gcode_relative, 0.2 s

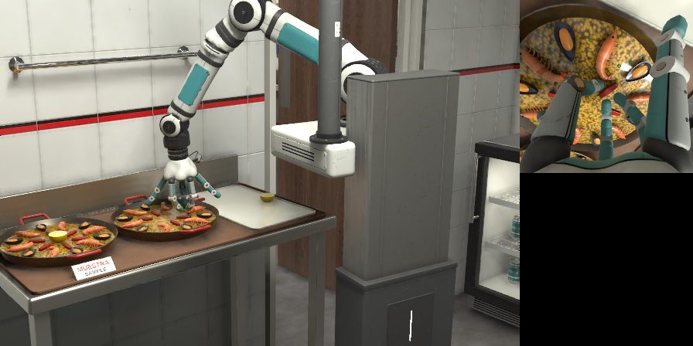R 514 317 68, 2 -9 -100, -92 38 -5, 24, tips 0 -20 147, 105 -34 136, 12 16 147, -11 16 146, -107 -34 135. Base. Camera -1373 1090 705, 85 -46 -26, -48 -88 0

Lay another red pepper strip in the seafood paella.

G91 G1 X24.1 Y-16.8 Z9.1 A1.1 B0.0 C-6.9 S37.6
M100 (thumb) 0.0 -6.4 0.0
M100 (middle) 4.6 6.6 -0.1
M100 (ring) -4.1 5.3 -0.9
